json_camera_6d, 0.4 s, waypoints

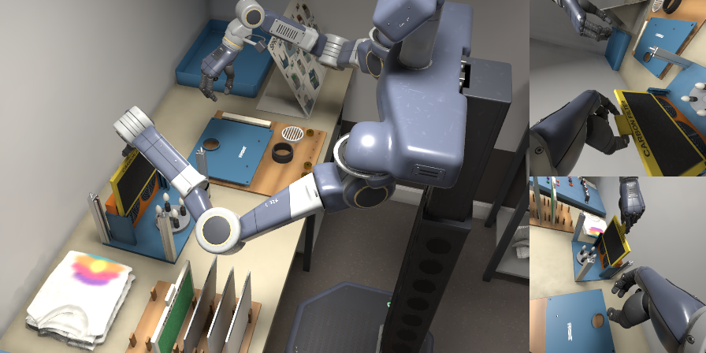R -127 -234 1576, 0 70 72, -85 38 -37, 27, tips 15 25 125, 24 67 125, 6 68 125, -10 40 66, -22 39 60. L -339 -79 1427, -52 46 72, -31 68 -66, 25, tips 15 -19 124, 15 -73 125, 6 -45 63, -10 -43 56, -22 -41 51. Base. Camera 2055, 0 -69 -72
{"right": {"position": [-0.127, -0.234, 1.576], "rotation": [0.529, 0.609, -0.591, -0.848, 0.382, -0.366], "gripper": 0.027, "thumb": [0.015, 0.025, 0.125], "index": [0.024, 0.067, 0.125], "middle": [0.006, 0.068, 0.125], "ring": [-0.010, 0.040, 0.066], "little": [-0.022, 0.039, 0.060]}, "left": {"position": [-0.339, -0.079, 1.427], "rotation": [0.797, 0.567, 0.209, -0.311, 0.681, -0.663], "gripper": 0.025, "thumb": [0.015, -0.019, 0.124], "index": [0.015, -0.073, 0.125], "middle": [0.006, -0.045, 0.063], "ring": [-0.010, -0.043, 0.056], "little": [-0.022, -0.041, 0.051]}, "base": [0.000, 0.000, 0.000]}

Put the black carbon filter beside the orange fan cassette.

{"right": {"position": [-0.127, -0.234, 1.576], "rotation": [0.529, 0.609, -0.590, -0.848, 0.382, -0.366], "gripper": 0.027, "thumb": [0.015, 0.025, 0.125], "index": [0.024, 0.067, 0.125], "middle": [0.006, 0.068, 0.125], "ring": [-0.010, 0.040, 0.066], "little": [-0.021, 0.039, 0.060]}, "left": {"position": [-0.339, -0.047, 1.460], "rotation": [0.797, 0.567, 0.209, -0.311, 0.681, -0.663], "gripper": 0.009, "thumb": [0.016, -0.034, 0.122], "index": [0.017, -0.058, 0.122], "middle": [0.006, -0.045, 0.062], "ring": [-0.010, -0.043, 0.055], "little": [-0.021, -0.041, 0.052]}, "base": [0.000, 0.000, 0.000]}
